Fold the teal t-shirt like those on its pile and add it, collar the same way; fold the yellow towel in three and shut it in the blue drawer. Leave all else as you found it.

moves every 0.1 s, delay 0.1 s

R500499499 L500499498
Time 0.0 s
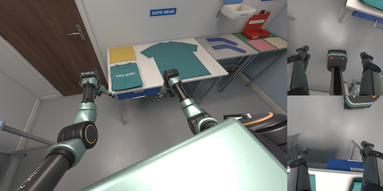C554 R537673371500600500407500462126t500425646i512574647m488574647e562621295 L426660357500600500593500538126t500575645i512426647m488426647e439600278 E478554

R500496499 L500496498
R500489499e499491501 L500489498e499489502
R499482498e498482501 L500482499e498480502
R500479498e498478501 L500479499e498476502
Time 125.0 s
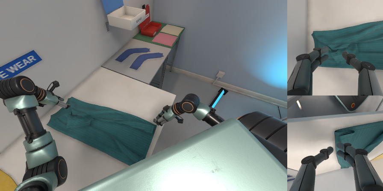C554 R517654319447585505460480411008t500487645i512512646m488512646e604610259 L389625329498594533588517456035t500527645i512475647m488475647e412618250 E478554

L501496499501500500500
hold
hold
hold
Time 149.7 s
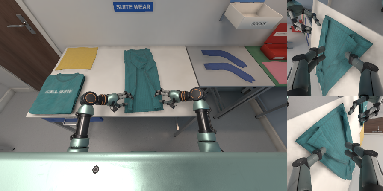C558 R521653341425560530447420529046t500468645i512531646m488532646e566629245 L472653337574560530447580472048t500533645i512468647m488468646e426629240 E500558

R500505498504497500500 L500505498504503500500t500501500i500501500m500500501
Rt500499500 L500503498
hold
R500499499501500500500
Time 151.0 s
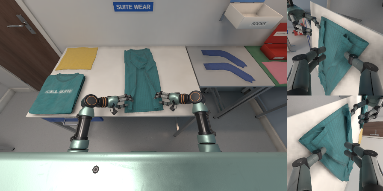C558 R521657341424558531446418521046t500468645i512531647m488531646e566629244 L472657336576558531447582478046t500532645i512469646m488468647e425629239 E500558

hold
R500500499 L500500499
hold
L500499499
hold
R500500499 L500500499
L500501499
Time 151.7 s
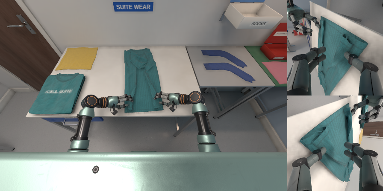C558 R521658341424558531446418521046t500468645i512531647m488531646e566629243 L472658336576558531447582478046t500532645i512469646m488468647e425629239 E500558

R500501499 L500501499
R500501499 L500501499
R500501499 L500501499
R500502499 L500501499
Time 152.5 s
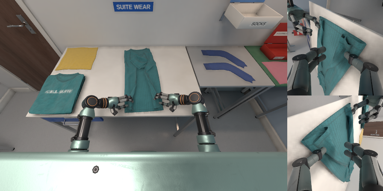C558 R521659341424558531446418521045t500469645i512531647m488531646e566629243 L472659336576558531447582478046t500532645i512469646m488468647e426629239 E500558

hold
R499501500t500497501 L500500499
Lt500503501
Rt500496501
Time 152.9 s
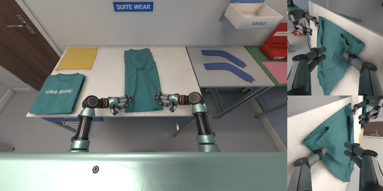C558 R521660341424558531446418521043t500470645i512531647m488531646e566629244 L472660336576558531447582478044t500530645i512469646m488468647e426629239 E500558

R500500499t500495501
Lt500504500
Rt500494501
R500501497 L500500498
R500501494 L500501495t500504501
R500500492t500493501 L500500493t500505501
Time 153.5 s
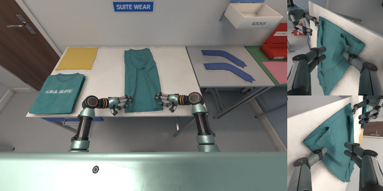C558 R521660340424558531446418521044t500470645i512531647m488531646e566629243 L472660336576558531447582478045t500531645i512469646m488468647e426629239 E500558

R500501490 L500500492
R500501489 L500501491
R501501487t500493500 L500501490t500505501
R501501486t500492500 L500501489t500506501
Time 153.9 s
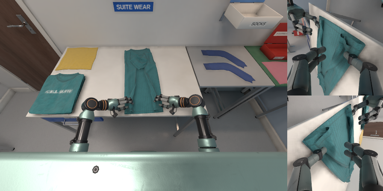C558 R521660336424558531446418521044t500469645i512531647m488531646e567629239 L472660333576557531447582479045t500531645i512469646m488468647e425629235 E500558

R500501485t500492501 L500501488
R500501485 L500501488
R500501485 L500501488t500507501
R501501485t500492501 L500501488
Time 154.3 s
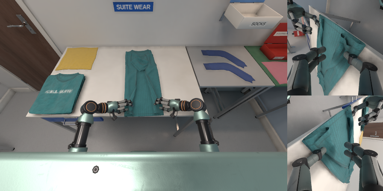C558 R521659331424558531446418521045t500469645i512531647m488531646e567629234 L472660329576557531447582479045t500531645i512469646m488468647e425629232 E500558

R501501485 L500501488
R500501486t500492501 L500501489
R500501486 L500501489t500507501
R500501487 L500501490t500508501
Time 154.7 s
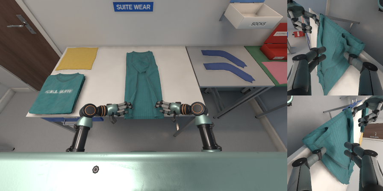C558 R521659326424558531446418521046t500468645i512531647m488531646e568628229 L472660324576558531447582479045t500531645i512469646m488468647e424628228 E500558

R500501489 L500501491
R500501491 L500501493
R500501492 L500501494
hold
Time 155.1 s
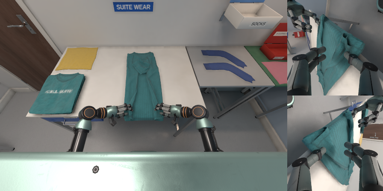C558 R521659322424558531446418521046t500468645i512531647m488531646e569628225 L472660322576558531447582479046t500532645i512469646m488468647e423628224 E500558

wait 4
Lt500508501
hold
Rt500493502
hold
hold
Rt500493501i500501500m500501500 Lt500509501
R500500498 L500500498
R501498498t500492500i500502500m500502500 L499498498t500510500i500498500m500499499
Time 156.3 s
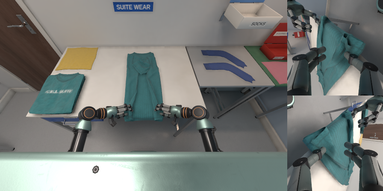C558 R521659321424557531446418521046t500468646i512531647m488531646e569627224 L472660321576557531447582479046t500532645i512469646m488468647e423627224 E500558

R501497498499500501500t500492500i500501500 L499497497
R502496498t500492500i500501500 L498496497t500509500
R503495497t500494500i500501500 L497496497m500499500
R504496496t500496500 L497497496500500499500t500504501
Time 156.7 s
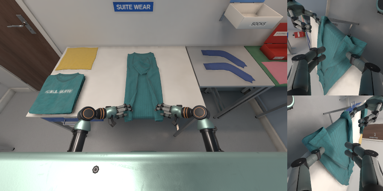C558 R522658321424557531447418522052t500463646i512532647m488532646e571627224 L472658320576558531447582478053t500538645i512468646m488468646e422627223 E500558

R506498496t500498500 L495498495t500502501
R508499495t500501500 L493499494t500500501
R512501493 L489501493t500499500
R515504491t500503500 L486504492t500498500
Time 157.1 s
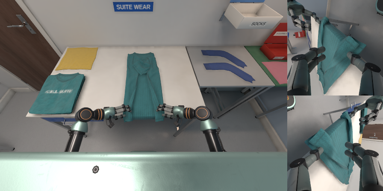C558 R524657319424557530447418522055t500461646i512533646m488533646e575626222 L469658318576557531447582478055t500540646i512467646m488467646e418626221 E500558

R516507490t500504499 L485506492t500496499
R515508491 L487507492t500496499
R509511493t500503500 L492509494t500496499
R504514496 L497512495t500498500
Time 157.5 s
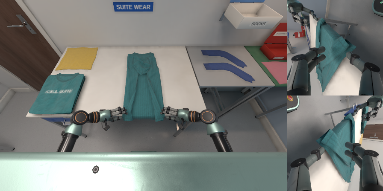C558 R531660316424557530447418522051t500464645i512533646m488533646e584622219 L463660316576557531447582478052t500537645i512467646m488467646e410623219 E500558

R500517497 L500516497
R500520497 L500518498
R500517498 L500515499
R499511499 L500511499
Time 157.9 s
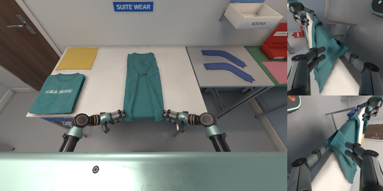C558 R532667314424557530447418522050t500466646i512533646m488533646e582622218 L463667314576557531447582478050t500535645i512467646m488467646e411623218 E500558

R497506499 L503506499
R495503499 L506502500
R491501500 L509500500
R489499500 L511500499
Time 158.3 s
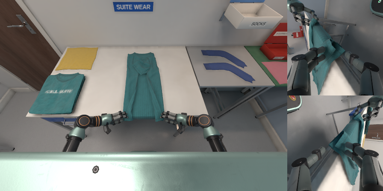C558 R531671314424557530447418522050t500466646i512533646m488533646e579624218 L464670314576557531447582478050t500535645i512467646m488467646e414624218 E500558

R488499499 L511500499
R488499499 L512499499
R490500499 L510499500
R492499499 L508499500
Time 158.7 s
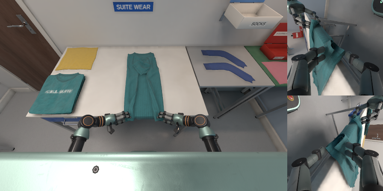C558 R525671314424557531447418522050t500466646i512533646m488533646e572625218 L469670314576557531447582478050t500535645i512467646m488467646e421626218 E500558

R495499499 L505500499
hold
hold
hold
